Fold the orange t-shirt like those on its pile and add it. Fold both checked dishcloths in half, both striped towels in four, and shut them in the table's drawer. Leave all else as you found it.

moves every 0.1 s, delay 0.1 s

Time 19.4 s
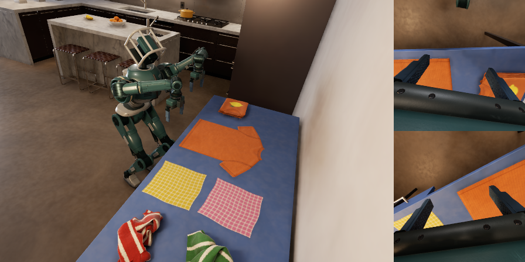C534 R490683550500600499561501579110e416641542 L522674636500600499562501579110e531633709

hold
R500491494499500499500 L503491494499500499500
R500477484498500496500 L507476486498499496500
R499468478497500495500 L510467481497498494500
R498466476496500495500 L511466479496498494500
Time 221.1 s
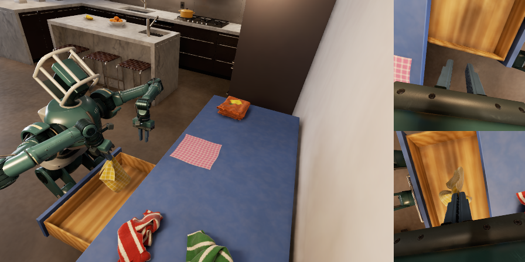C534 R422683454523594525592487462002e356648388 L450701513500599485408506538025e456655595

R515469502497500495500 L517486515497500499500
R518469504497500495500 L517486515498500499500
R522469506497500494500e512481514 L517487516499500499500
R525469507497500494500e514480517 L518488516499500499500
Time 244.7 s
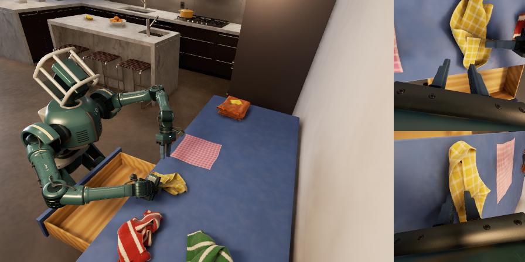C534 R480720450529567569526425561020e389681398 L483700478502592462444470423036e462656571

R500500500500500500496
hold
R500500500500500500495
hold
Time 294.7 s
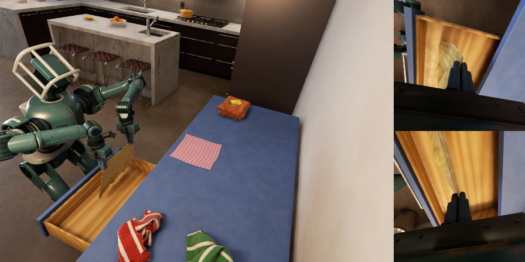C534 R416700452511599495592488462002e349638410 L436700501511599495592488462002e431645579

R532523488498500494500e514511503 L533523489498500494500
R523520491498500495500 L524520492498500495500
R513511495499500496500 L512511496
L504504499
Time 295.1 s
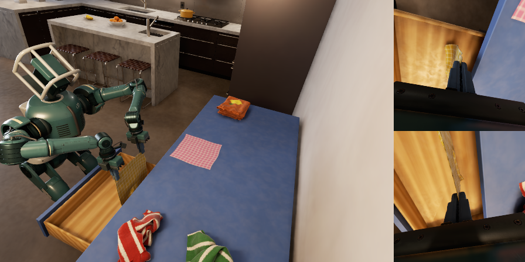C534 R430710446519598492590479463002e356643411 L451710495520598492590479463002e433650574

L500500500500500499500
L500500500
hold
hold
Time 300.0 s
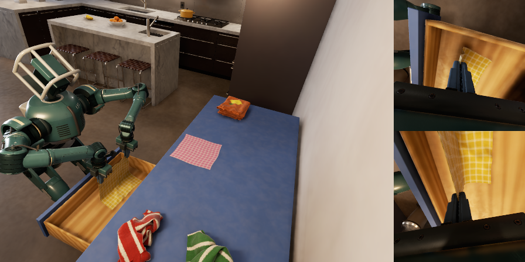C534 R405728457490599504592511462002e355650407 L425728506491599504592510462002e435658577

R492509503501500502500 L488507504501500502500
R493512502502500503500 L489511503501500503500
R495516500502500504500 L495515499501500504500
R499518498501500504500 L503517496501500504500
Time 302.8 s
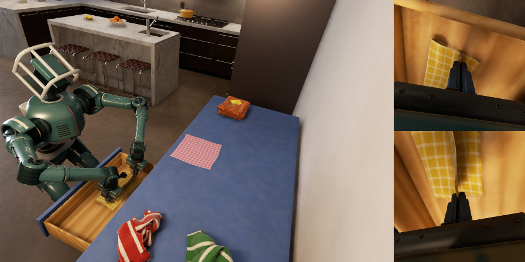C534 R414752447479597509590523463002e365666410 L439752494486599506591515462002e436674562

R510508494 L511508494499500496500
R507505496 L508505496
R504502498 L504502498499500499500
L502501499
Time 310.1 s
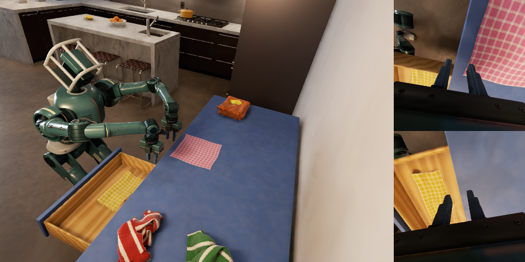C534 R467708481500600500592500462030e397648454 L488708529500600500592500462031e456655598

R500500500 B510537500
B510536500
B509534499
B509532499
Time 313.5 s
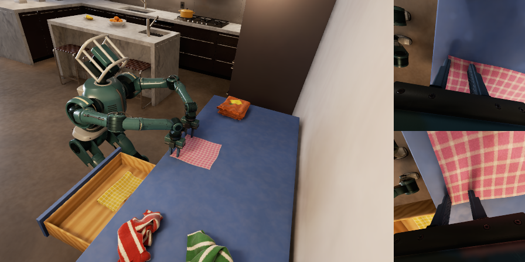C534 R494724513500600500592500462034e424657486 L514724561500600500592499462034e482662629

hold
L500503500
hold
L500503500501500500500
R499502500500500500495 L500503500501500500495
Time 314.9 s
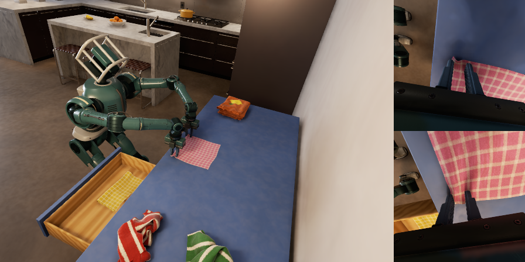C534 R494724513500600499592500461022e424657486 L514724561500600500592500462022e482663629

R499503500500500501500 L500503501
R499503500500499501495 L500503501500500500495
hold
R500503499
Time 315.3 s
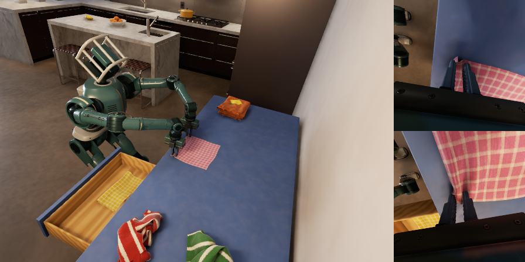C534 R494724513500600500593500462013e424657486 L514724561500600499592499462014e482662629

R500503499500501501496 L500503501501500501496
hold
hold
R499503499499500500497 L500503501500500500495
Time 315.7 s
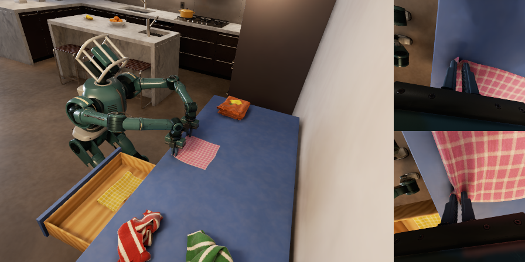C534 R494724513500600500592500462009e424657486 L514724561500600500592500462011e482662629

hold
R500503499500500501504
hold
R499503499500500501495
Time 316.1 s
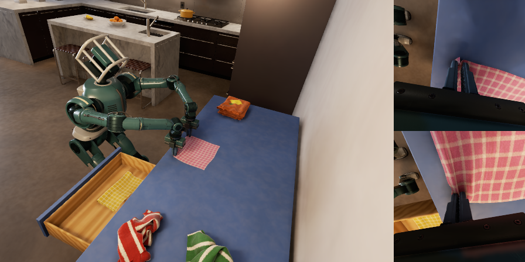C534 R494724513500600500592500462004e424657486 L514724561500600499592499462008e482662629

hold
hold
hold
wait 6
R500497499 L501497500
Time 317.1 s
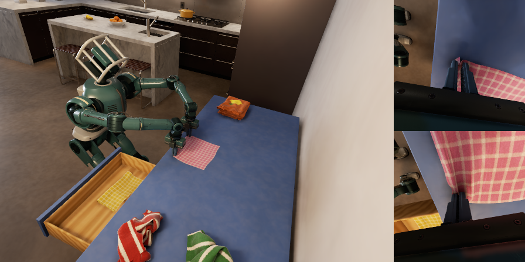C534 R494724513500600500592500462002e424657486 L514724561500600499592499462008e482662629

R501491499 L501491500
R501484499 L501485500501500500495
R501480500 L501480500
R501479500 L501479499
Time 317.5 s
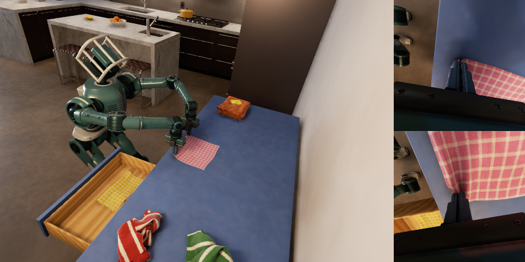C534 R494721513500600500592500462002e424655486 L514721561500600500592500462002e482661629

R501479500 L501480499
R501483500 L501483499
R501487500 L500486499
R500493500 L500493499
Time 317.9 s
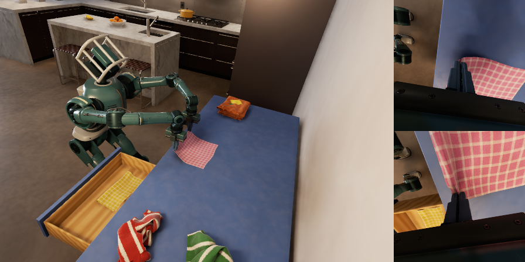C534 R495712513500600500592500462002e424652487 L514712561500600500592500462002e481657628

hold
hold
hold
R502493499500500499500 L501493500
R503485497 L503485498
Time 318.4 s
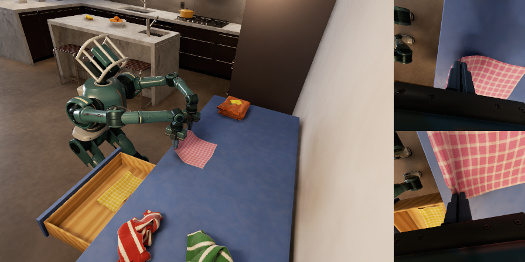C534 R495710513499600500592500462002e424651488 L514710560500600500592500462002e481656628

R502477496 L503477496499500499500
R502473495499500499500e497486505 L503473495
R502469494499500498500 L502468494500500498500
R501466493 L500466493
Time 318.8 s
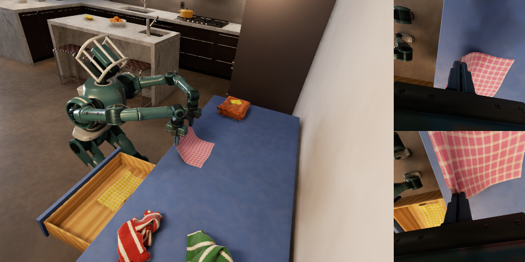C534 R496701511501600499592499462002e423647489 L515701559501600499592499462002e480653625

R499466493499500499500 L498466493499500498500
R497467493499500499500 L497467493
R495467492499499498500 L495467492500500499500
R493467489 L493468490500500499500
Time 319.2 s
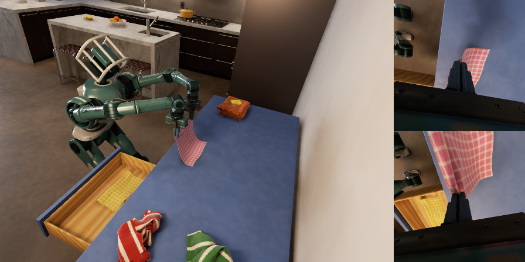C534 R495686508503600498592497462002e421641491 L515686556503600498592496462002e477646621

R490469487500500499500 L491469487500500498500
R488470486 L489469486
R487472485499500499500 L488472486499499499500
R488476487 L488476487
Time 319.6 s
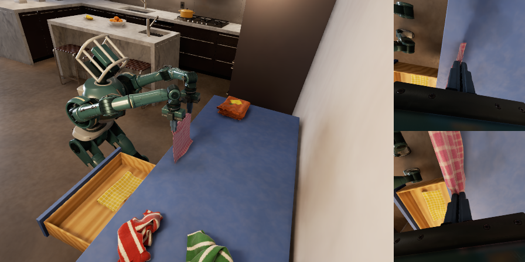C534 R491672503505600498592495462002e416636489 L510672551505600498592494462002e472640614

R490482490 L490481489500500499500
R492487492 L492487491
R496493495500500499500 L496493496
L499498499
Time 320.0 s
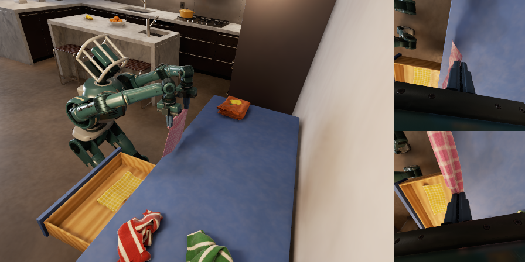C534 R486663499506600497592494462002e412632487 L506663546506600498592493462002e468636608

R500500500
hold
hold
hold
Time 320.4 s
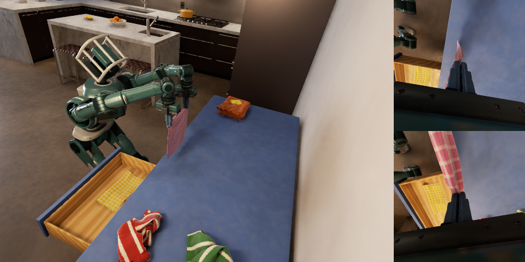C534 R486663498507600497592493462002e411632487 L505663546506600498592493462002e467636608

hold
hold
hold
B499498500
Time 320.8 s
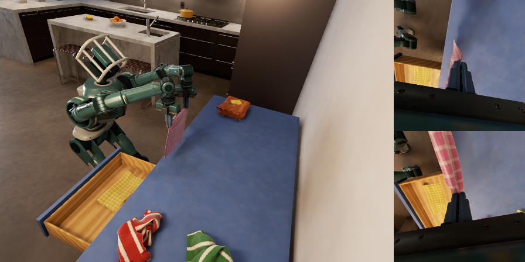C534 R486663498507600497592493462002e411632487 L505663546506600498592493462002e468636608

B499495500
B498491500
B496486500
B495482500
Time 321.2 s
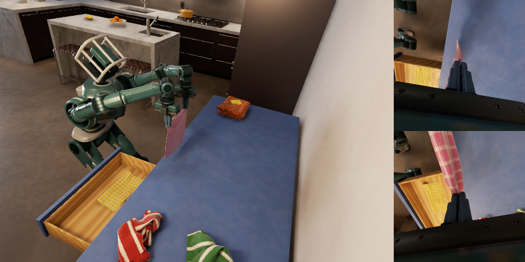C534 R484663496506600497592493462002e410632485 L504663544506600498592493462002e466636606

B494479500
B493476500
B492473500
B492470500
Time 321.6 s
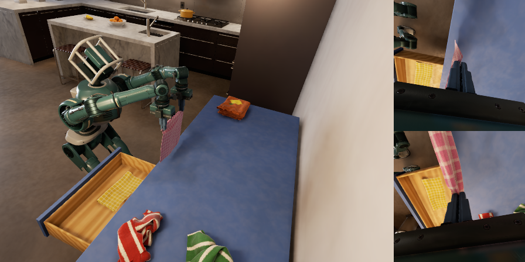C534 R479663489506600497592493462002e404632478 L498663537506600498592493462002e460636599

B491467500
B491465500
B490464500
B490464501
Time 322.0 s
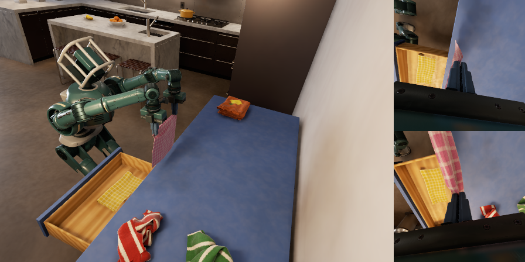C534 R469663477506600497592493462002e395632466 L489663525506600498592493462002e451636587

B490463501
B490463500
B490463500
B490464500
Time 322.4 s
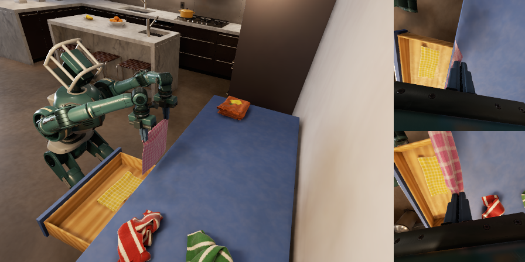C534 R459663464507600497592493462002e385632453 L479663512506600498592493462002e441636574

B490465500
B491468500
B492470500
B492473500
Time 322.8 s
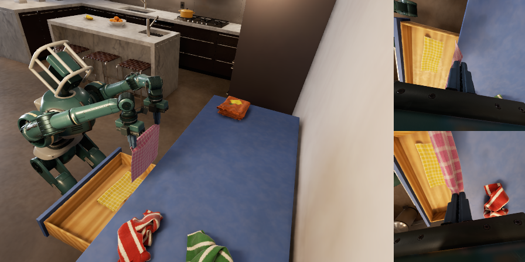C534 R449663451507600497592493462002e375632440 L469663499506600498592493462002e431636561

B493475500
B494478500
B495482500
B496486500
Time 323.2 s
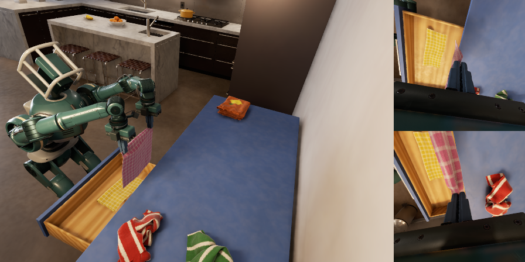C534 R442663442507600497592493462002e368632431 L461663490506600498592493462002e424636552

B497491500
B499495500
hold
hold
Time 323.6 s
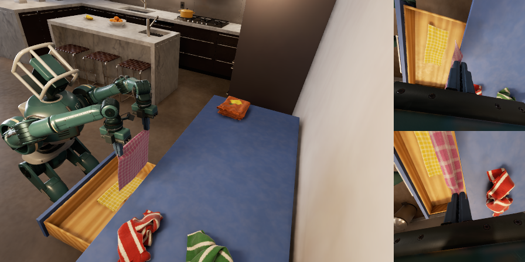C534 R439663438507600497592493462002e365632427 L458663486506600498592493462002e421636548

hold
hold
hold
hold
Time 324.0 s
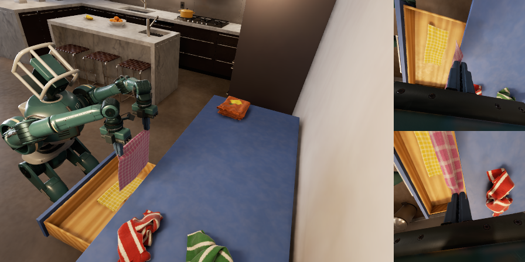C534 R439663439507600497592493462002e365632427 L459663486506600498592493462002e421636548

hold
hold
R499507500 L499507500
R498515500 L498515500
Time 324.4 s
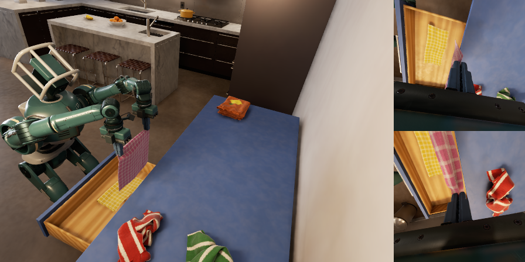C534 R439663439507600497592493462002e365632427 L459663486506600498592493462002e421636548

R498523500 L498523500
R498528501 L498528501
R497532501 L497532501
R496533501 L497532501
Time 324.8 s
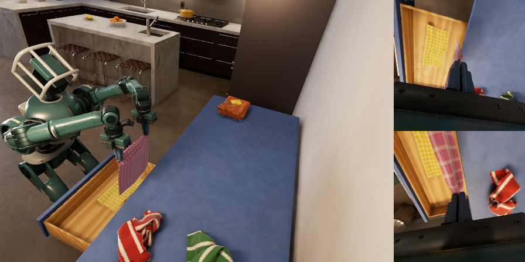C534 R438672439507600497592493462002e363635422 L458672486506600498592493462002e425639553

R496532500 L497532501
R497532501 L497532501
R497531501 L497532500
R497529500e498508493 L497529500
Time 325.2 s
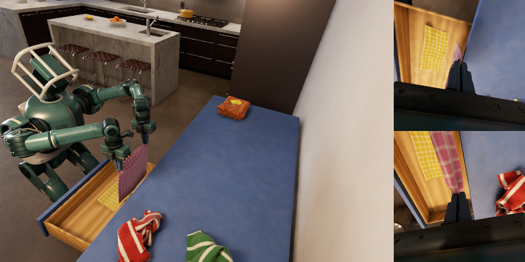C534 R437687439507600497592493462002e362640417 L456687487506600498592493462002e429645558

R497524500e499505495 L497524500
R498517501 L498517501
R499509500 L499509501
R500503500
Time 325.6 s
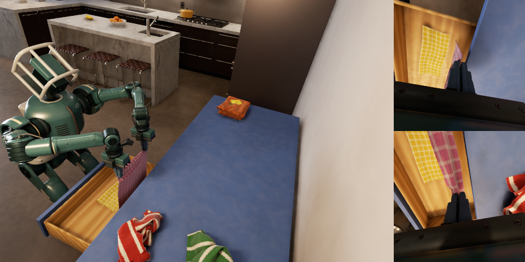C534 R436697439506600497592493462002e361643414 L455697487506600498592493462002e431649560

L500500500
hold
hold
hold
R500499500
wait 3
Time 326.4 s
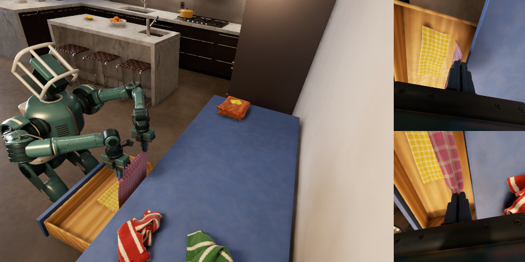C534 R436698439507600497592493462002e361644414 L455698487506600498592493462002e431649560

R482512507500500501500 L482513506500500501500
R465526513501500502500 L465526513500500502500
R460532515502500503500 L460532515501500503500
R462534515502500504500 L462534514502500504500
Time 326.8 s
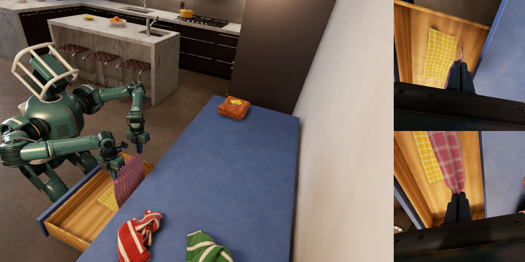C534 R426705443505600498592495462002e357645410 L446705491505600498592495462002e432650565

R464535513502500505500e490508490 L464536513502500505500
R466534512502500505500 L466535513501500505500
R470532512501500505500 L470532511501500505500
R474529510501500505500 L474529510502500505500
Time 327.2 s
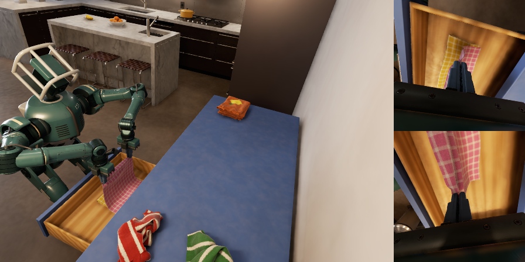C534 R411721450498600501593502462002e352649406 L430721497498600500592502462002e434656571

R480525507502500505500 L480524508502500505500
R486519505503500505500 L486519505502500505500
R493511503502500504500 L493511502502500504500
hold
